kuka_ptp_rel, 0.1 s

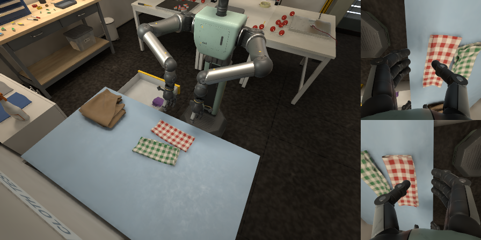R joints 98 23 -108 96 -72 -4 -17, 572 -93 931, 17 -1 -98, -98 0 -17, 45, tips 0 -32 145, 23 30 146, 0 31 147, -23 31 147. L joints 99 25 -110 97 -69 -3 -19, 574 116 930, 17 -1 -99, 99 -1 17, 46, tips 0 33 145, 23 -31 146, 0 -30 147, -23 -30 147. Torso joints 761. Base. Camera 1213 371 1824, -52 -30 -80, -50 87 0

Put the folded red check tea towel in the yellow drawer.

R: PTP_REL {A1 -0.13, A2 -0.57, A3 -0.06, A4 -0.66, A5 -0.01, A6 0.07, A7 -0.07}
R: GRIP(45.7)
L: PTP_REL {A1 -0.10, A2 0.31, A3 -0.10, A4 -0.20, A5 0.25, A6 0.04, A7 -0.48}
L: GRIP(45.0)
